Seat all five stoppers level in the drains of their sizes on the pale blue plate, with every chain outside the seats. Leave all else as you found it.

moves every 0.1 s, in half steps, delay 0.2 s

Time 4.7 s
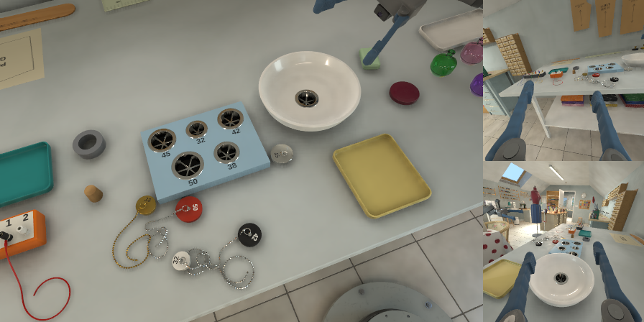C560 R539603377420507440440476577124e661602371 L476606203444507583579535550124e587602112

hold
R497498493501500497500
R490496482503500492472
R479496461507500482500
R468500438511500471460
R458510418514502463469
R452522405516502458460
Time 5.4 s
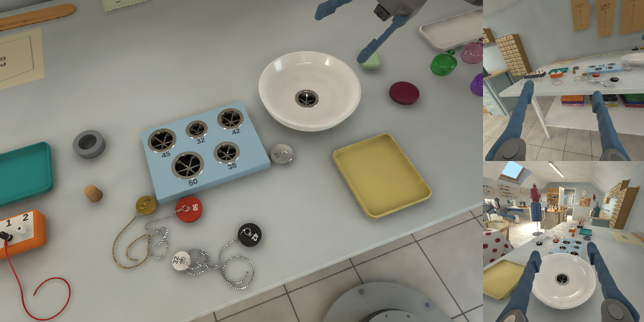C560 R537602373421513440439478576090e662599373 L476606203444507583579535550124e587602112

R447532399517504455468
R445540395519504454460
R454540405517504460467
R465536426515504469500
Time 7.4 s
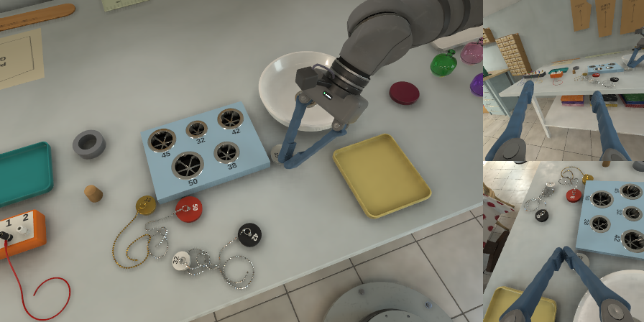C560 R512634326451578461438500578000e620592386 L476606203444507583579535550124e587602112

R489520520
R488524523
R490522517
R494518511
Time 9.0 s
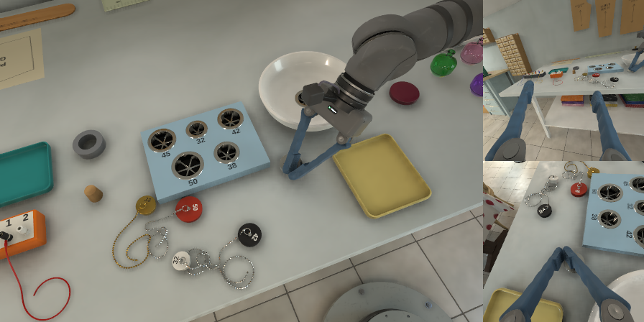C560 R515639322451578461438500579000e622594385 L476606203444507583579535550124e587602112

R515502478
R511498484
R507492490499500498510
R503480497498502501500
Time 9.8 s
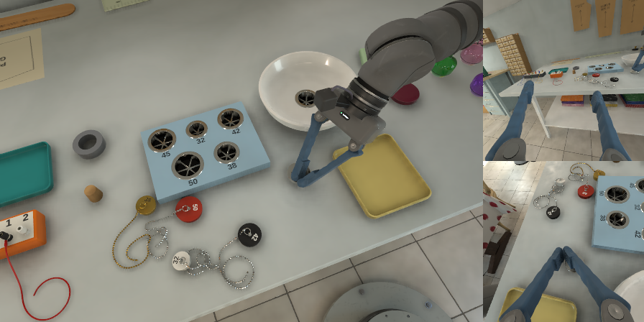C560 R518635319448576461440500580018e624594385 L476606203444507583579535550124e587602112

R496488526488518516521
R496494517492512512500
hold
hold
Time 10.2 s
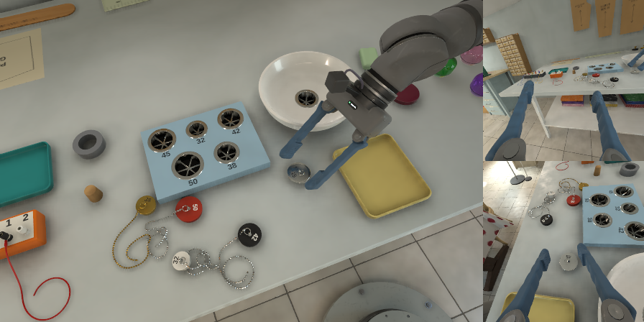C560 R517633323438569463449501586060e632593385 L476606203444507583579535550124e587602112

hold
hold
R500514504
R499526507
R499534507
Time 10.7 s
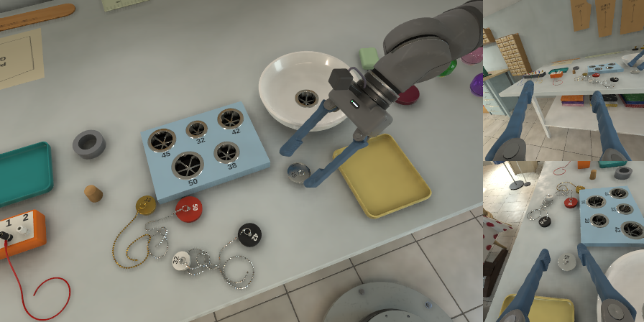C560 R517633323436567463450500587060e633593385 L476606203444507583579535550124e587602112

R500532504
R501524502
hold
R500506500
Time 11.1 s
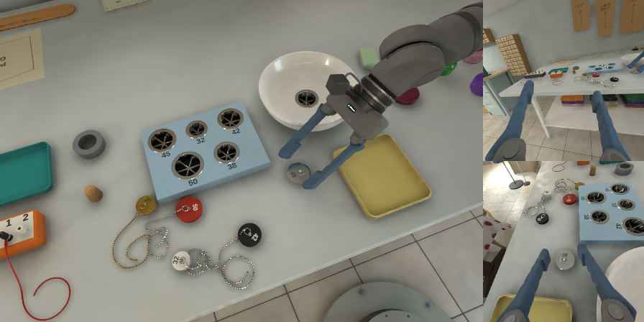C560 R517637324436567463450500587060e634594384 L476606203444507583579535550124e587602112

hold
R500502500500500500472
hold
hold
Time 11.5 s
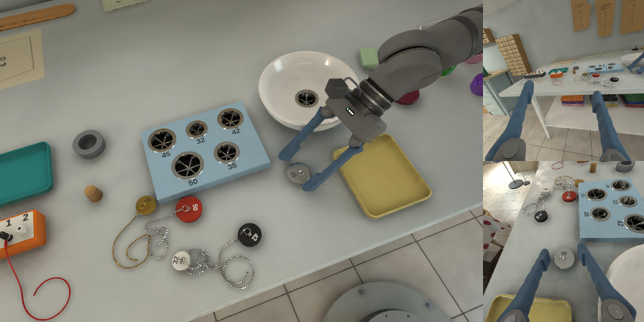C560 R517639324436567463450500587060e634595384 L476606203444507583579535550124e587602112

hold
hold
hold
hold
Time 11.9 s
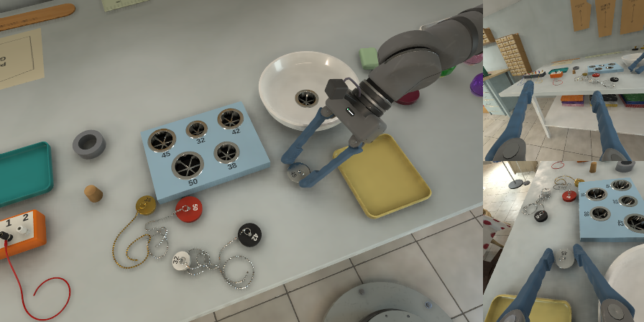C560 R517639324436567463450500587043e634595384 L476606203444507583579535550124e587602112

hold
R498486501
R497468503
R485442511500502500500
R469424520
R439428531500504500500
R412442539500506500500
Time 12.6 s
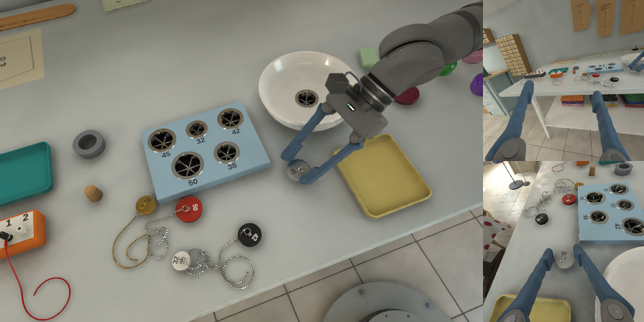C560 R516633325436567464451500587043e632592386 L476606203444507583579535550124e587602112

R388464538500508500500
R376484537500508500500
R368500534500508500500
R366510533501510502500
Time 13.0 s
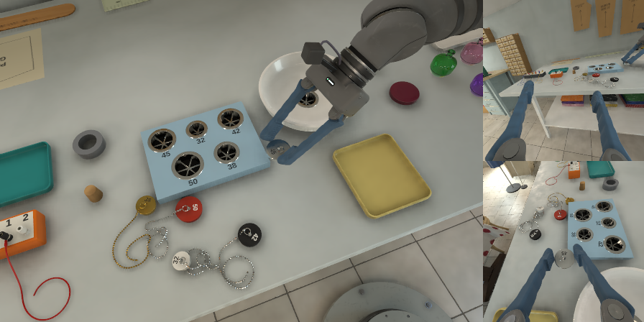C560 R502625331435568465453501589043e618595384 L476606203444507583579535550124e587602112

R365514531501510502500
R366518528503510501500
R366518528503510501500
R366518528
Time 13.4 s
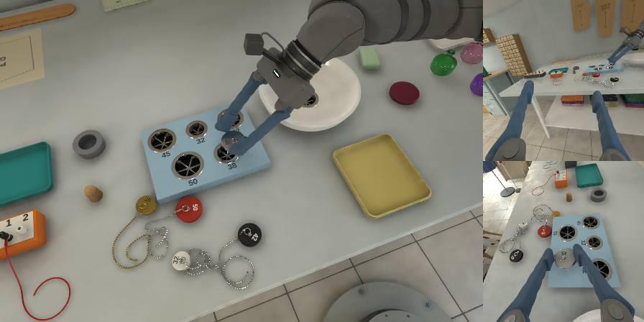C560 R481626336434567468457501590043e600599378 L476606203444507583579535550124e587602112

R371516528501508502500
R381516528
R407516521500506500500
R436514517
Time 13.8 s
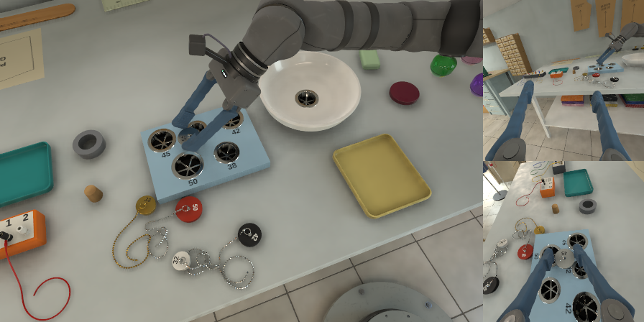C560 R459629341432568470460501592043e583598370 L476606203444507583579535550124e587602112

R465510509503504501500
hold
hold
hold
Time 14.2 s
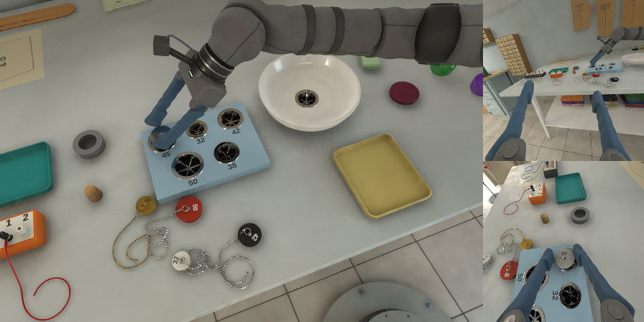C560 R449631343432568472462500593043e576597366 L476606203444507583579535550124e587602112

hold
R499508503
R500514504
R500518504
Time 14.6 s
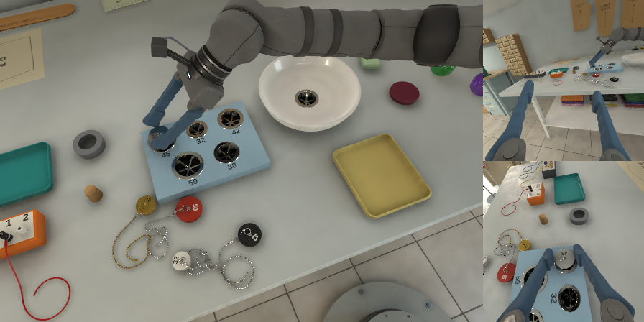C560 R449631343432568473463500593043e576597366 L476606203444507583579535550124e587602112

R499516503
R498514501
R500510500
hold
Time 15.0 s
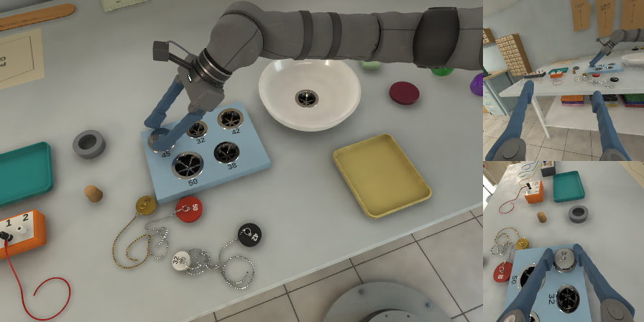C560 R449634344431568473463500593043e576598366 L476606203444507583579535550124e587602112

R500504500
hold
hold
R500502500500500500510
R500502500500500500509
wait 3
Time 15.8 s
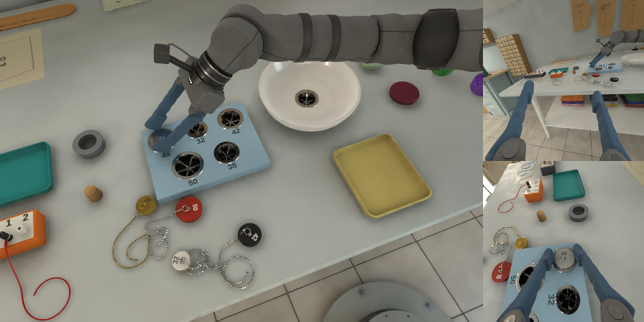C560 R449634343431567473463500593043e576599365 L476606203444507583579535550124e587602112

R499502498
R499498498
R499488498
R499484498500500500471e497498499
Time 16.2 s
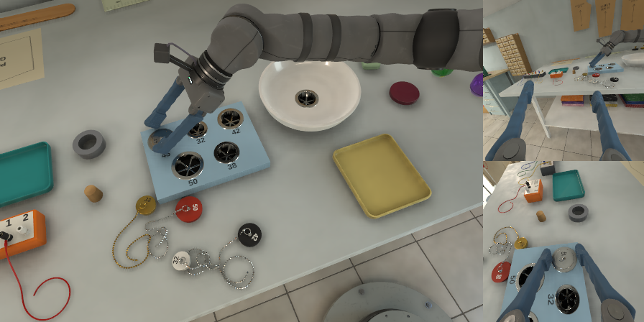C560 R449634344432568473463500593052e576599365 L476606203444507583579535550124e587602112

R500484500e497498499
Re499500498
R500500500
R500506500
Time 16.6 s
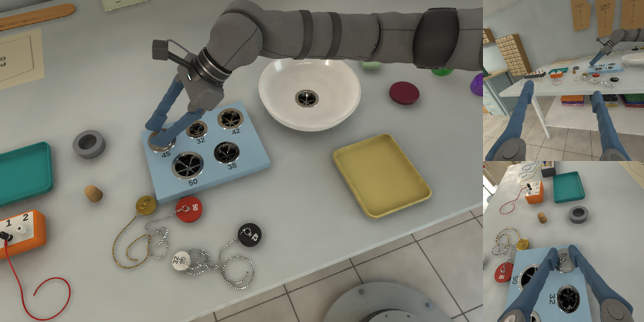C560 R449632343432568473463500593023e576598365 L476606203444507583579535550124e587602112

R500512500
R500516500
R500518500
R500516500
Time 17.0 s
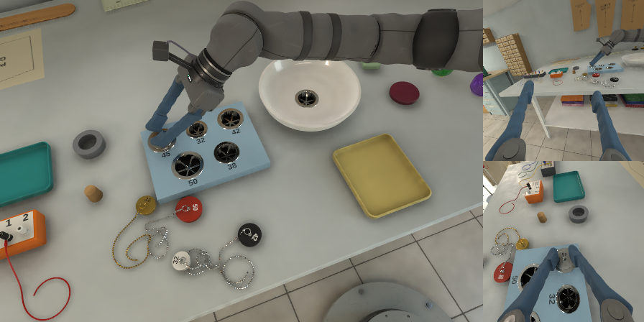C560 R449634343432568473463500593023e576599365 L476606203444507583579535550124e587602112

R500514500
hold
hold
R502502499
R504490494499498498493
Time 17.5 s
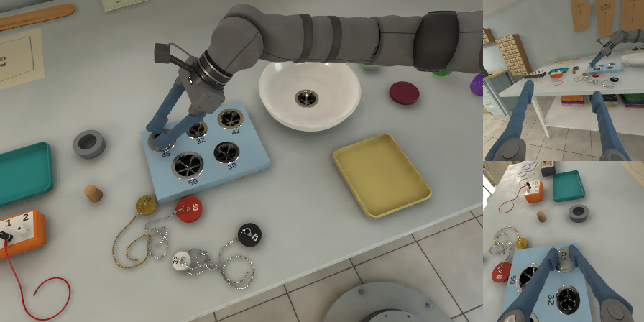C560 R449634343431567472463500593023e576599365 L476606203444507583579535550124e587602112

R511474475500496500500
R523460453499490503490
R537460425498486505500
R551470401497480508486
R559482385495478509500
